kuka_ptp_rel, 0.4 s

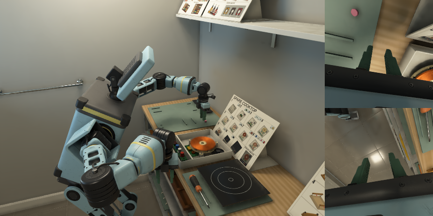R joints 150 73 -113 134 -76 90 -33, 352 -309 151, -1 1 -100, 100 5 -1, 44. L joints 127 48 -107 75 99 -83 43, 594 377 93, 0 0 -100, 31 -95 0, 28. Torso joints 410. Base. Camera 395 -1115 855, -5 91 -42, 100 3 -4

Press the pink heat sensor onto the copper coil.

R: PTP_REL {A1 -0.06, A2 0.00, A3 -0.05, A4 0.00, A5 -0.06, A6 -0.05, A7 -0.01}
L: PTP_REL {A1 -3.52, A2 -3.34, A3 0.31, A4 -20.66, A5 1.70, A6 -0.40, A7 -17.07}
